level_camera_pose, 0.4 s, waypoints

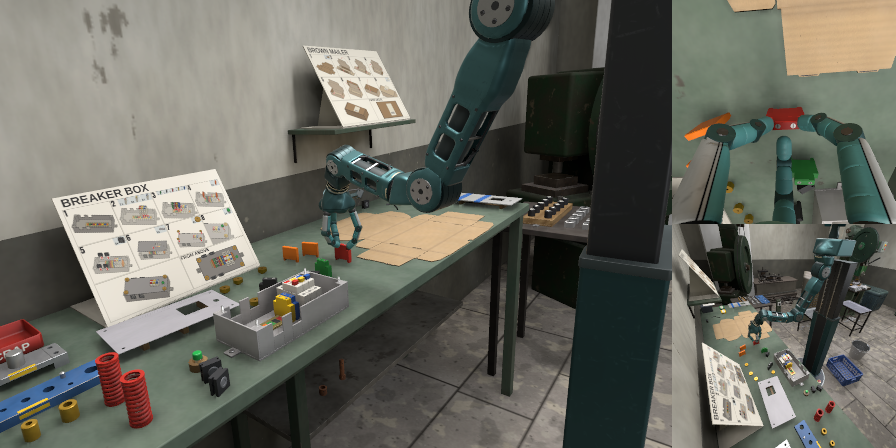R -11 374 1152, 0 100 0, 29 0 -96, 23, tips 0 -23 153, 23 13 153, -9 5 147. Base. Camera 433, -1 27 96, 100 6 0
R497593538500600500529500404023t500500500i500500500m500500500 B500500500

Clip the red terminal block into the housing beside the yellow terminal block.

R497584538500600500529500404008t500511496i485491493
